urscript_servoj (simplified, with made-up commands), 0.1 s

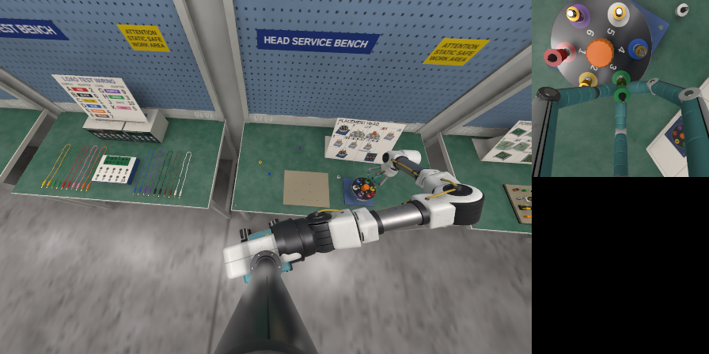R joints 23 111 -67 96 111 -46 4, 224 -758 148, 2 -1 -100, 93 -38 2, 12, tips 0 -11 199, 12 7 199, -10 7 199. Torso joints 480. Base. Camera 27 -29 1179, 35 -9 -93, -26 -96 -1
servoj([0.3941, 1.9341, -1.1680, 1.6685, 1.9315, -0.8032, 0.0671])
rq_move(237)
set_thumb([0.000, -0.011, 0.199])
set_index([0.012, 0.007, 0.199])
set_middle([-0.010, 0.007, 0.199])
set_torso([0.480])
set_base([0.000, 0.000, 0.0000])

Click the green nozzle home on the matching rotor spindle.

servoj([0.3914, 1.9295, -1.1676, 1.6682, 1.9265, -0.8004, 0.0719])
rq_move(255)
set_thumb([0.000, -0.004, 0.196])
set_index([0.002, 0.002, 0.195])
set_middle([-0.001, 0.001, 0.195])
set_base([0.000, 0.000, 0.0003])
